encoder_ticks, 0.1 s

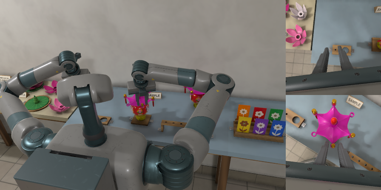R joints 94 21 -76 118 -101 95 73, 558 10 183, 36 15 -92, 39 -92 0, 30. L joints 94 59 -69 125 -99 102 72, 567 330 220, 41 7 -91, 18 -98 0, 30. Torso joints 575. Base. Camera -435 -322 928, 79 26 -56, 26 -96 -8
3122,2282,1182,3391,894,3133,2875,30,3119,2724,1267,3471,927,3214,2872,30,575,0,0,2048

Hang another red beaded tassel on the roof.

3147,2302,1206,3409,934,3152,2883,30,3119,2724,1267,3472,927,3214,2872,30,575,0,0,2048
